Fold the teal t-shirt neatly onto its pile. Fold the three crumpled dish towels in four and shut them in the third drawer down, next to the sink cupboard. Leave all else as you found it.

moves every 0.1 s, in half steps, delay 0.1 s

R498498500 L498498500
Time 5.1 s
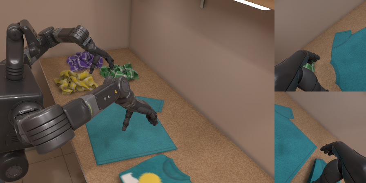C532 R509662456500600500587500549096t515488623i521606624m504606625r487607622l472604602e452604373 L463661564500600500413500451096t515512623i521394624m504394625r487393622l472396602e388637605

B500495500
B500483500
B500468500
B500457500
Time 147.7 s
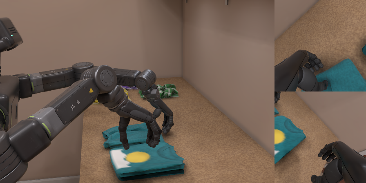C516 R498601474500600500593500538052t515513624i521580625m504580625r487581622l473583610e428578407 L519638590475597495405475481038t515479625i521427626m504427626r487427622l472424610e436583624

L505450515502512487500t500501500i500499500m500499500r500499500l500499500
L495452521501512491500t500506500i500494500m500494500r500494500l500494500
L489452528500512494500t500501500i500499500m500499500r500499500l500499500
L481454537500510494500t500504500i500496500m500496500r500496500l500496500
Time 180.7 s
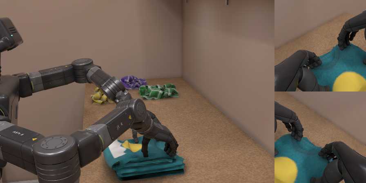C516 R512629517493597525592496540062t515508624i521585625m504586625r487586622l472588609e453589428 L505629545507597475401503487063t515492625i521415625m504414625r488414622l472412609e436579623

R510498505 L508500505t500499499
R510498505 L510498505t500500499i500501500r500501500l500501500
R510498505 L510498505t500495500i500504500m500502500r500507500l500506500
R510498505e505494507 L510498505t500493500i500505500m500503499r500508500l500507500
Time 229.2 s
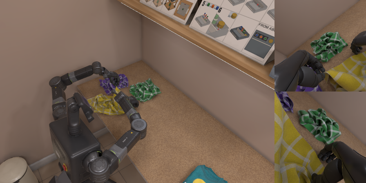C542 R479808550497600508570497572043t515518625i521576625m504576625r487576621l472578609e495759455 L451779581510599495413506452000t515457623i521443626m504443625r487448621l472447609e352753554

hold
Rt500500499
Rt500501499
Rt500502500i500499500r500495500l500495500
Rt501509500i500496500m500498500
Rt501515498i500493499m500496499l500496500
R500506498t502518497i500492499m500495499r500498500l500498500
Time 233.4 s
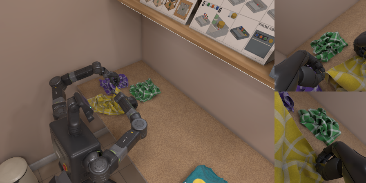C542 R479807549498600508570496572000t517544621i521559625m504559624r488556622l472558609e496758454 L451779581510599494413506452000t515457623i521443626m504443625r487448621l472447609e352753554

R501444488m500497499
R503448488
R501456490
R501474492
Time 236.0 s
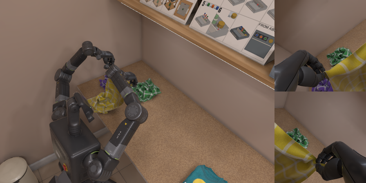C542 R482734530510599509573486567000t517544621i521559625m504559624r488556622l472558609e493706438 L447724571514599509417516446000t515457623i521444626m504444625r487449621l472447609e366735555

R516402455507500495500e490460461 L524426458505500494500
R523416454504500496500i499492498e498472464 L526436458t501495499i500505498m500501500r500501500
R529424453504500496500e504476462 L530444457502500496500i500505498
R533438451505500494500r500499500e510482461 L533452453502500496500l500501500
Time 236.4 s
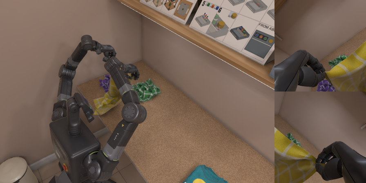C542 R486713521514598513572481567000t517544621i521559625m504559624r488556622l472558609e491696428 L453708563517598511418521447000t515457624i521444626m504444625r487449621l472447609e375725553

R535442447t500509497l500499500e512484459 L535452449502500496500t501495498r500501500
R540448444502500496500 L540454444502500496500
R544450440502500496500m500497499 L542456442502500496500
R546456438502500496500i500492497 L544460440502500496500
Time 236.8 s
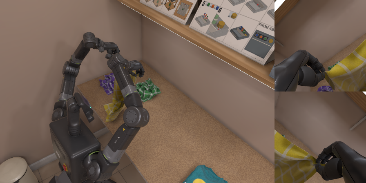C542 R494701510517597516571477566000t516544622i521559625m504559624r488555622l472557609e494693418 L461698552520597513418524447000t515457624i521444626m504445625r487450621l472448609e385717550

R547456434r500499500 L544464440502500496500
R547462434502500498500i500491497 L544468440502500496500
R547466434504500498500 L544472438502500496500
R546472436502500496500 L542476438e535468467
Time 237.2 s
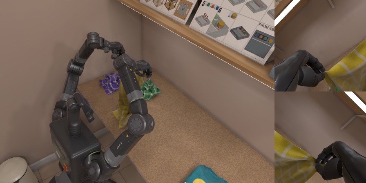C542 R504692497519597517571474566000t517544622i521559625m504559625r488554622l472557609e499693407 L471690540522596514419526448000t515457624i521444626m504445625r487451621l472448609e395709544

R547474434 L542478440502500498500
R544480436502500498500 L542480444502500496500
R544482438 L542486444502500496500
R544486442502502498500 L539490446
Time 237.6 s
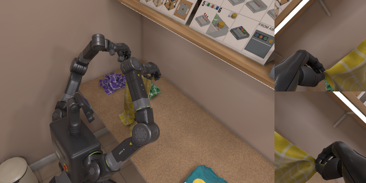C542 R514687483521596519570472565000t517544622i521559625m504559625r488554622l472557609e504695397 L480686527524596515420529448000t515457624i521444626m504445625r487451621l472448609e403703536

R542488442 L537490445502500498500
R542492442500500498500e515514453 L537492447
R539492446502500496500 L535494451500500498500
R521494466m501496499l500499500 L519496470500500498500
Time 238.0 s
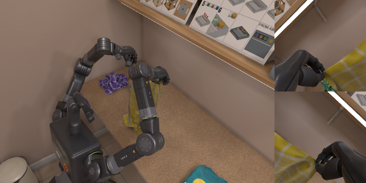C542 R524685470522595520570470565000t517544622i522559625m504559625r488554622l472557609e508698387 L489684515525595517420530448000t515457624i521444626m504445625r487451621l472448609e411699529

R505498490500500500500
R496498504 Lt501493498i499506498m500501499
Lt501495498
Rt500510496 Lt501495499
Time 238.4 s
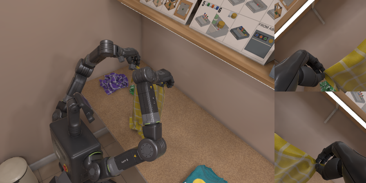C542 R528684466522595521570469565000t517544622i522559625m504558625r488554622l472556609e509699383 L492684511526595517420531448000t515457624i521444626m504445625r487451621l472448609e414698526

hold
hold
hold
hold
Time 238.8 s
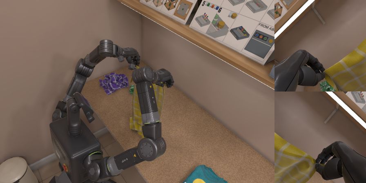C542 R528684466522595521570469565000t517544622i522559625m504558625r488554622l472556609e509699383 L492684512526595517420531448000t514456624i521444626m504446624r487451621l472448609e414698526

hold
hold
hold
hold
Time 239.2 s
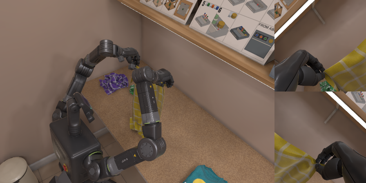C542 R528684466522595521570469565000t517544622i522559625m504558625r488554622l472556609e509699383 L492684512526595517420531448000t514456624i521444626m504446624r487451621l472448609e414698526

hold
hold
hold
hold
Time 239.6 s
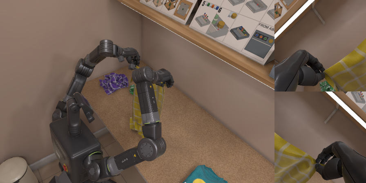C542 R528684466522595521570469565000t517544622i522559625m504558625r488554622l472556609e509699383 L492684512526595517420531448000t514456624i521444626m504446624r487451621l472448609e414698526

hold
hold
hold
hold
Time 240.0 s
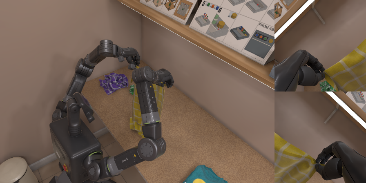C542 R528684466522595521570469565000t517544622i522559625m504558625r488554622l472556609e509699383 L492684512526595517420531448000t514456624i521444626m504446624r487451621l472448609e414698526

hold
hold
hold
hold
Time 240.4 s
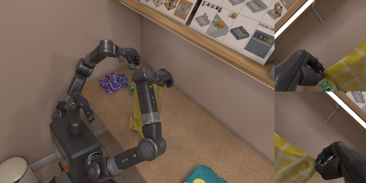C542 R528684466522595521570469565000t517544622i522559625m504558625r488554622l472556609e509699383 L492684512526595517420531448000t514456624i521444626m504446624r487451621l472448609e414698526

hold
hold
hold
hold
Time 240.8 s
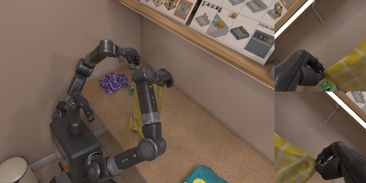C542 R528684466522595521570469565000t517544622i522559625m504558625r488554622l472556609e509699383 L492684512526595517420531448000t514456624i521444626m504446624r487451621l472448609e414698526

hold
hold
hold
hold
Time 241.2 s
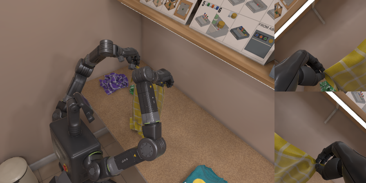C542 R528684466522595521570469565000t517544622i522559625m504558625r488554622l472556609e509699383 L492684512526595517420531448000t514456624i521444626m504446624r487451621l472448609e414698526

hold
hold
hold
hold
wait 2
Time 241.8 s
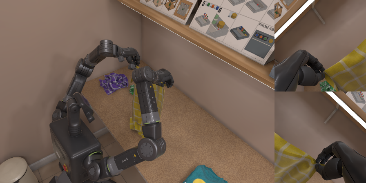C542 R528684466522595521570469565000t517544622i522559625m504558625r488554622l472556609e509699383 L492684512526595517420531448000t514456624i521444626m504446624r487451621l472448609e414698526

hold
hold
hold
hold
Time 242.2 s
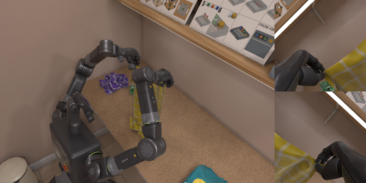C542 R528684466522595521570469565000t517544622i522559625m504558625r488554622l472556609e509699383 L492684512526595517420531448000t514456624i521444626m504446624r487451621l472448609e414698526

hold
R505518507 L505518507
R515540513 L515540513
R520552518 L520552518e499528526
R522554518 L522554520
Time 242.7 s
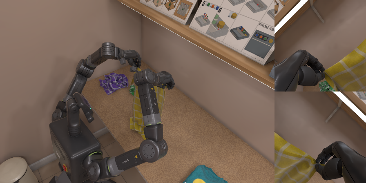C542 R530690468523595521570469565000t517544622i522559625m504558625r488554622l472556609e511702383 L495690513526595517420531448000t514456624i521444626m504446624r487451621l472448609e414701529

R522556518e519528492 L522556520t501494498
R524560520e519528492 L524562520t501495498
R528566523e522534496 L526568525
R532574527e524538500 L532574527
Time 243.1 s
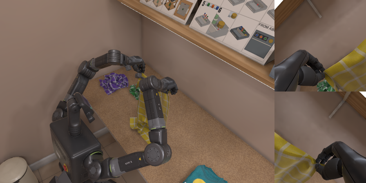C542 R536704473523595521570469565000t517544622i522559625m504558625r488554622l472556609e515708382 L501703518526595517420531448000t514456624i521444626m504446624r487451621l472448609e415708535

R537578530e522538500 L535578532
R539580532 L537580532
R537578530500500500500 L537578532t501494498
R539578530498500502500 L537578532500500500500t501495498
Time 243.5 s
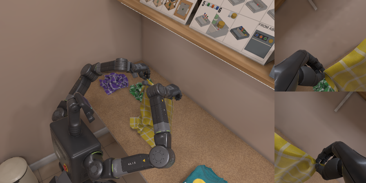C542 R544721480522595521570469565000t517544622i522559625m504558625r488554622l472556609e520716382 L509721525525595517420531448000t514457624i521444626m504446624r487451621l472448609e417718540

R539574532 L537574532500500502500
R537572532 L537572532t502494498
R536564528500500500500e510526517 L535564530498500500500t502492497i500507497e512532505
R534558527e508522517 L534560527498500500500t502491497i500508497m500501500
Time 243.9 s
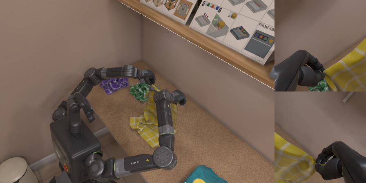C542 R553738486521596520570471565000t517544622i522559625m504558625r488554622l472556609e524724386 L518738532524596516420529448000t514456624i521444626m504446624r487451621l472448609e420728543

R530554525500500500500 L530552527t502490496
R528550523 L528550525500500500500t502489496i499509497m500502500
R526544521498500502500 L526546523500500502500t502489496
R524538520 L522538520t502492497m500501499
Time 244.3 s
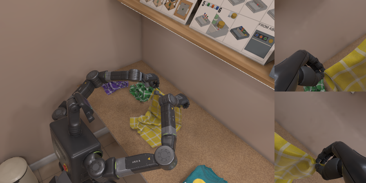C542 R560750492521596519570472565000t517544622i522559625m504558625r488554622l472556609e526729389 L525750538523596516419528448000t514453622i522447625m504446625r487451621l472448609e422734543

R513522513 L511522511t503491497m500502499
L502504502i499508497
Lt503491496r500499500l500499500
R496496498 Lt503491496
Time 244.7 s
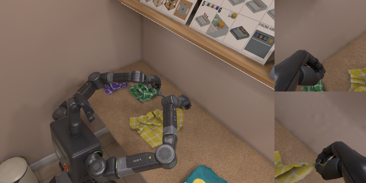C542 R563754494520596519570473566000t517544622i522559625m504558625r488554622l472556609e526732392 L528754540523596515419528448000t514453623i522446625m504446625r487451621l472448609e424737543

Lr500499500
Lt502494498i499506498m500502499
R498498502 L498500502t501501500i500502499m501500500
Lt501502500
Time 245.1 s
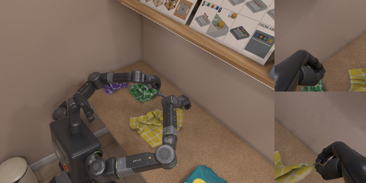C542 R563754494520596519570473566000t517544622i522559625m504558625r488554622l472556609e526732392 L528754540523596516419528448000t514453623i521446625m504446625r487450621l472447609e424737543

hold
hold
R498498500 Lm499500500
hold
L506508501498502502500i499501500r500499500l500499500
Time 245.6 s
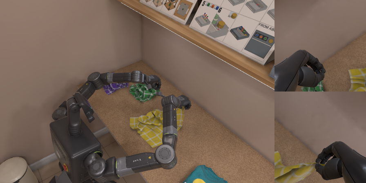C542 R563754494520596519570473566000t517544622i522559625m504558625r488554622l472556609e526732392 L528754540523596516419528448000t514456623i522447625m504446625r487449621l472447609e424737543

L518528498498508504500t501503501i500499500m500498500r500496500l500496500
L528542497497512506500t501510501i500494500m500495500r500492500l500492500
L530546497497512506500t501511502i500493500m500494501r500492500
L531546495498512504500m500496501r500494500l500494500
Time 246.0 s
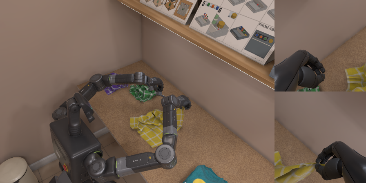C542 R563754494520596519570473566000t517544622i522559625m504558625r488554622l472556609e526732392 L532761539520597512415524453004t514462624i522443625m504442625r487444621l472442609e426740542

R496496500 L529546495498512504500t501507500i499494500m500494500r500493500l500493500
L526546497497512506500
L524546498497512506500t500507500i500494500m500494500r500493500l500493500
L524548496497514506500t500504500i500497500m500497500r500497500l500496500
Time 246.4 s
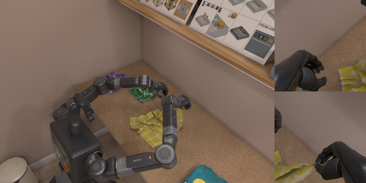C542 R563754494520596519570473566000t517544622i522559625m504558625r488554622l472556609e526732392 L538770539518598509411520459018t515469624i521437625m504436625r487436621l472435609e432745539

L522548496498514504500t500507500i500494500m500494500r500493500l500493500e522520484
L520548496498512504500t500504500r500496500l500496500
L520548496497510506500t500506500i500494500m500494500r500494500l500495500
L518550496497510506500
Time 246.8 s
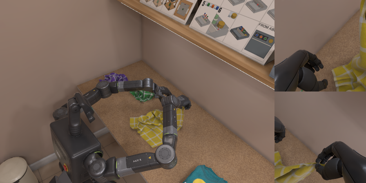C542 R563755494520596519570473566000t517544622i522559625m504558625r488554622l472556609e526732392 L544782538514599505407515468031t515476624i521430625m504430625r487429621l472427609e436750535

L518548496498510504500l500497500
L517550496498508504500i500499500r500499500
L516550498500508504500t500501500i500499500
L514552497500510504500t500501500m500499500r500499500l500499500
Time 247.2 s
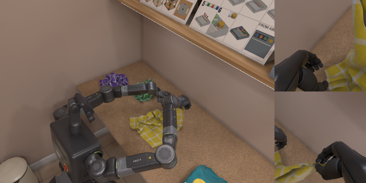C542 R563754494520596519570473566000t517544622i522559625m504558625r488554622l472556609e526732392 L549795537509600502404510475038t515480624i521427625m504426625r487426621l472424609e441755529

L513552495500510504500i500499500
L509544495500506502500
L502526498
L498512500500500500500
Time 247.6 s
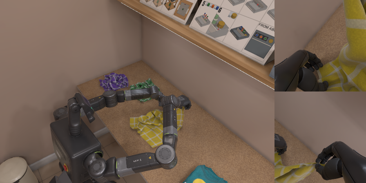C542 R563754494520596519570473566000t517544622i522559625m504558625r488554622l472556609e526732392 L552805536507600501402507481040t515480624i521425625m504425625r487425621l472423609e446760522

L496510502
L496510500
L496512500
L496508500
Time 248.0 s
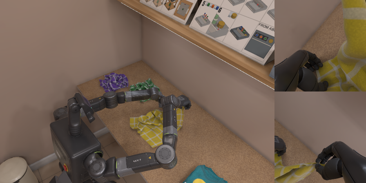C542 R563754494520596519570473566000t517544622i522559625m504558625r488554622l472556609e526732392 L552808536507600501402507481040t515481624i521425625m504425625r487425621l472423609e447762521

hold
hold
hold
L494506499t501498500i500502500m500502500r500502500l500502500
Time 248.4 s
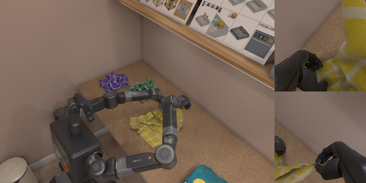C542 R563754494520596519570473566000t517544622i522559625m504558625r488554622l472556609e526732392 L552808536506600502402507481040t515480624i521425625m504425625r487425621l472423609e447762521

Li500501500m500501500r500505500l500505500
L492506499t501492500i500504500m500502500r500505500l500505500
L492506499t501497500i500504500m500504500
L492506499t501497500i500504500m500505500r500503500l500503500
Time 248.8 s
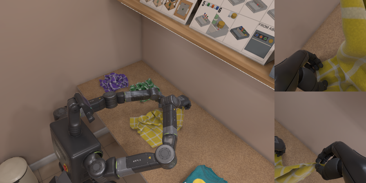C542 R563754494520596519570473566000t517544622i522559625m504558625r488554622l472556609e526732392 L551808536506600502402507481034t514477624i521428625m504427625r487430621l472428609e447762522

Lt501497500i500504500m500505500r500504500l500505500
L494506499i500504500m500505500r500504500
L492506499t500495500i500504500m500505500r500504500l500505500
L492506499t500497500i500504500m500505500r500504500
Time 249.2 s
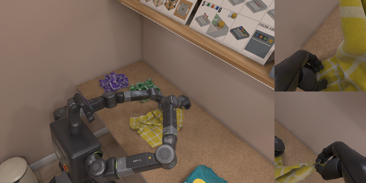C542 R563754494520596519570473566000t517544622i522559625m504558625r488554622l472556609e526732392 L551808536506600502402507481027t515476624i521433625m504433625r487434621l472432609e446762523

Lt501495500i500504500m500505500r500504500l500505500
L494506499t501497500i500504500m500504500r500504500
L492506499t501496500i500504500m500505500r500504500l500505500
Lt501496500i500505500m500505500r500504500l500505500
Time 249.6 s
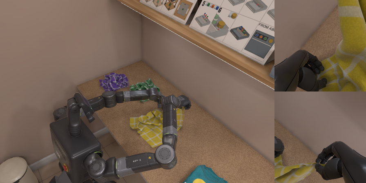C542 R563754494520596519570473566000t517544622i522559625m504558625r488554622l472556609e526732392 L550808535506600502402507481018t514472624i521439625m504440625r487439621l472438609e445763524

L494506499i500505500m500505500r500504500l500506500
L492506499t500496500i500505500m500505500r500505500l501506500
Lt500496500i500505500m500505500r500505500l501506500
Lt501496500i500505500m500505500r500505500l500506500
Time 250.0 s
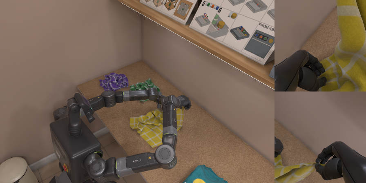C542 R563754494520596519570473566000t517544622i522559625m504558625r488554622l472556609e526732392 L549808535507600502402507481008t514468624i521445625m504446625r487445621l472445609e444763526

Lt501495500i500505500m500505500r500505500l500505500
Lt501495500i500506499m500505500r500505500
L496506502t501494500r500504500
Lt500496499i500503499m500501499
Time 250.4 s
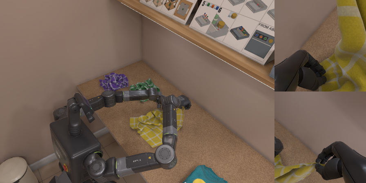C542 R563754494520596519570473566000t517544622i522559625m504558625r488554622l472556609e526732392 L549808535507600502402507481001t515467625i521450626m504452626r487451622l472451609e444763526

Lt501490497i500505498m501503498
Lt502484495i499508497m501504498
Lt502480493i499510496m501506498
hold
hold
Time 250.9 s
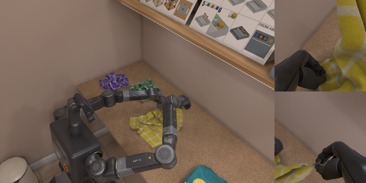C542 R563754494520596519570473566000t517544622i522559625m504558625r488554622l472556609e526732392 L549808535507600502402507481000t515465625i521452625m504453626r487453622l473451609e443763526

R496494498 L494486501500498498500m500505497e495488508
R496492496 L489464505500496498500
R495490493 L487448507500494498500
R493490491 L483442506500494498500
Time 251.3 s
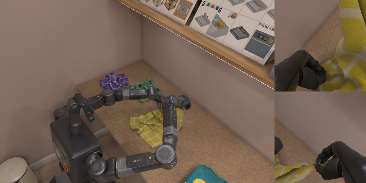C542 R563754494520596519570473566000t517544622i522559625m504558625r488554622l472556609e526732392 L548805536507600502402507479000t515464624i522452625m504454625r487453622l473451609e442761528

R493488491 L481438508500492496500
R493488493 L477436510500490496500
R495488493 L471434507500488496500
R495486491 L463430508503486494500
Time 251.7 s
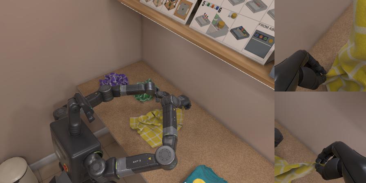C542 R562752492520596519570473566000t517544622i522559625m504558625r488554622l472556609e526731390 L545793538509600503404510474000t516464624i522452625m504454625r487453622l473451609e438755533

R495486489 L457428508503486494500e467464531
R495484489 L453424507503486494500e465460529
R495484489 L451424505501484494500e467464525
R495486491 L451424505501484494500e468466521
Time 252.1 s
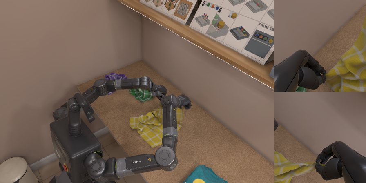C542 R562749490520596519570473566000t517544622i522559625m504558625r488554622l472556609e526731389 L537777540514599506408515464000t515464624i522452625m504454625r487453622l473451609e431748540

R495488491 L455428506502488496500
R495486491500500502500 L457428504502490496500
R495488491498500502500 L460436500502490496500
R495488491498500502500 L464440500502490496500
